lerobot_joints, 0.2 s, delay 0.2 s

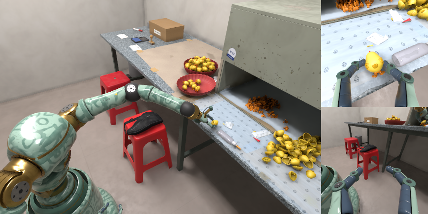R joints 22 38 -9 118 113 -73 20, 359 -74 696, -4 98 -18, 99 6 11, 38, tips 0 -25 97, 0 24 97. L joints -53 143 49 55 75 -38 143, 687 355 787, 74 32 -59, 35 -93 -8, 25, tips 0 18 96, 0 -18 96. Torso joints 106. Camera 610 -350 1411, -19 76 -62, 97 24 -1
{"right_j1.pos": 22.3, "right_j2.pos": 37.7, "right_j3.pos": -9.5, "right_j4.pos": 117.6, "right_j5.pos": 112.6, "right_j6.pos": -73.2, "right_j7.pos": 19.9, "right_grip.pos": 45, "right_thumb_x.pos": 0.0, "right_thumb_y.pos": -24.6, "right_thumb_z.pos": 96.6, "right_index_x.pos": 0.0, "right_index_y.pos": 23.8, "right_index_z.pos": 97.1, "left_j1.pos": -53.4, "left_j2.pos": 142.9, "left_j3.pos": 49.3, "left_j4.pos": 55.1, "left_j5.pos": 75.3, "left_j6.pos": -38.0, "left_j7.pos": 143.2, "left_grip.pos": 30, "left_thumb_x.pos": 0.0, "left_thumb_y.pos": 17.6, "left_thumb_z.pos": 96.0, "left_index_x.pos": 0.0, "left_index_y.pos": -17.9, "left_index_z.pos": 96.4, "t1.pos": 106.2}

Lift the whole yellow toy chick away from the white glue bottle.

{"right_j1.pos": 22.3, "right_j2.pos": 37.7, "right_j3.pos": -9.5, "right_j4.pos": 117.7, "right_j5.pos": 112.6, "right_j6.pos": -73.2, "right_j7.pos": 19.9, "right_grip.pos": 45, "right_thumb_x.pos": 0.0, "right_thumb_y.pos": -24.5, "right_thumb_z.pos": 96.6, "right_index_x.pos": 0.0, "right_index_y.pos": 24.2, "right_index_z.pos": 97.1, "left_j1.pos": -44.4, "left_j2.pos": 134.4, "left_j3.pos": 51.8, "left_j4.pos": 67.3, "left_j5.pos": 79.3, "left_j6.pos": -36.6, "left_j7.pos": 130.0, "left_grip.pos": 12, "left_thumb_x.pos": 0.0, "left_thumb_y.pos": 8.0, "left_thumb_z.pos": 92.9, "left_index_x.pos": 0.0, "left_index_y.pos": -3.0, "left_index_z.pos": 91.3, "t1.pos": 106.2}
